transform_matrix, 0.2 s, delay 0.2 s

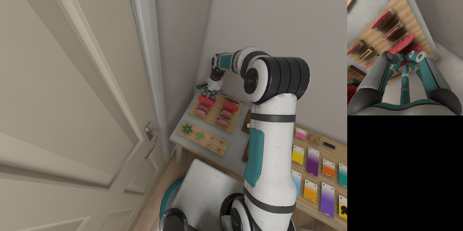R 604 299 104, 0 1 -100, 100 0 0, 13, tips 0 -14 146, 14 -5 147, 8 11 147, -8 12 147, -15 -5 147. Base. Camera 1 221 831, 44 24 -87, 48 -88 0
matrix: 0.004 1.000 -0.002 0.604 1.000 -0.004 0.006 0.299 0.006 -0.002 -1.000 0.104; gripper: 0.013; thumb: 0.000 -0.014 0.146; index: 0.014 -0.005 0.147; middle: 0.008 0.011 0.147; ring: -0.008 0.012 0.147; little: -0.015 -0.005 0.147
base: 0.000 0.000 0.000

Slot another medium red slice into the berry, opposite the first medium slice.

matrix: 0.004 1.000 -0.003 0.604 1.000 -0.004 0.006 0.299 0.006 -0.003 -1.000 0.104; gripper: 0.000; thumb: 0.000 -0.007 0.147; index: 0.006 -0.002 0.147; middle: 0.008 0.010 0.147; ring: -0.008 0.010 0.147; little: -0.007 -0.002 0.146
